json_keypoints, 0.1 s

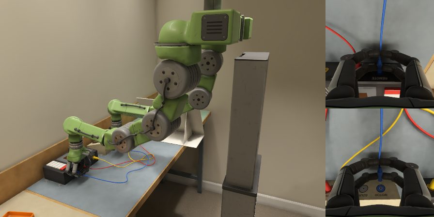R 569 -140 30, -2 0 -100, 0 100 0, 0, tips 19 -6 130, 18 5 130, -18 10 128, -18 -10 128. L 600 141 27, 4 0 -100, 1 100 0, 0, tips 18 6 130, 18 -6 130, -18 -10 129, -18 11 129. Base. Camera -172 844 660, 40 -86 -31, -91 -42 -2
{"right": {"points": [571.0, -140.0, 150.0, 568.5, -149.8, 30.0, 568.6, -129.8, 30.0], "thumb": [18.6, -5.8, 129.6], "index": [18.4, 4.9, 129.8], "middle": [-18.4, 10.4, 128.4], "ring": [-18.4, -10.1, 128.3]}, "left": {"points": [595.7, 140.9, 146.9, 600.2, 151.1, 27.0, 600.1, 131.1, 27.0], "thumb": [18.1, 6.5, 129.6], "index": [18.4, -6.0, 130.4], "middle": [-18.4, -10.2, 128.7], "ring": [-18.4, 10.5, 128.7]}, "base": [0.0, 0.0, 0.000]}

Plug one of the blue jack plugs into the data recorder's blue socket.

{"right": {"points": [573.7, -140.0, 148.4, 571.0, -149.8, 28.4, 571.0, -129.8, 28.5], "thumb": [18.7, 12.4, 115.1], "index": [18.4, -22.2, 106.2], "middle": [-18.4, -16.1, 108.3], "ring": [-18.4, 16.4, 108.4]}, "left": {"points": [595.2, 140.5, 147.3, 599.4, 150.9, 27.4, 599.3, 130.9, 27.3], "thumb": [18.8, -12.0, 115.0], "index": [18.4, 23.0, 105.2], "middle": [-18.4, 16.6, 107.9], "ring": [-18.4, -15.6, 108.2]}, "base": [0.6, 0.0, 0.000]}
